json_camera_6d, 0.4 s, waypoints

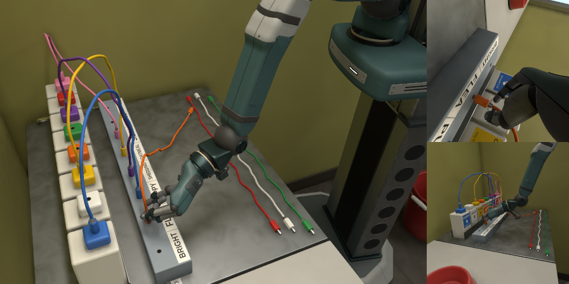R -142 145 810, -89 33 32, -4 64 -77, 11, tips 15 28 124, 15 65 125, 7 43 74. Base. Camera 726, 1 -77 -64
{"arm": {"position": [-0.142, 0.145, 0.810], "rotation": [0.459, 0.695, 0.553, -0.037, 0.637, -0.770], "gripper": 0.011, "thumb": [0.015, 0.028, 0.124], "index": [0.015, 0.065, 0.125], "middle": [0.007, 0.043, 0.074]}, "base": [0.000, 0.000, 0.000]}

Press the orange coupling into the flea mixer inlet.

{"arm": {"position": [-0.144, 0.145, 0.812], "rotation": [0.459, 0.702, 0.544, -0.045, 0.630, -0.775], "gripper": 0.001, "thumb": [0.015, 0.035, 0.124], "index": [0.017, 0.056, 0.126], "middle": [0.007, 0.043, 0.074]}, "base": [0.000, 0.000, 0.000]}
